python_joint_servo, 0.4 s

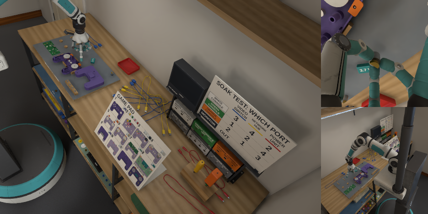R joints -10 60 84 0 35 25, 648 99 877, 0 0 -100, 97 -26 1, 15, tips 0 -15 133, 101 -33 138, 9 13 132, -9 12 132, -107 -35 134. Torso joints 829. Base. Camera 40 -1109 1983, 51 37 -78, 73 -66 17
arm.servo_j([-0.166, 1.053, 1.469, -0.004, 0.613, 0.429])
arm.gripper.move(0.015)
arm.move_thumb(0.000, -0.015, 0.133)
arm.move_index(0.101, -0.033, 0.138)
arm.move_middle(0.009, 0.013, 0.132)
arm.move_ring(-0.009, 0.012, 0.132)
arm.move_little(-0.107, -0.035, 0.134)
torso.move(0.829)
base.move(0.000, 0.000, 0.000)

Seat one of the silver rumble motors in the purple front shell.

arm.servo_j([-0.128, 0.947, 1.716, -0.011, 0.483, 1.025])
arm.gripper.move(0.011)
arm.move_thumb(0.000, -0.013, 0.131)
arm.move_index(0.101, -0.033, 0.137)
arm.move_middle(0.008, 0.012, 0.131)
arm.move_ring(-0.008, 0.010, 0.131)
arm.move_little(-0.107, -0.035, 0.135)
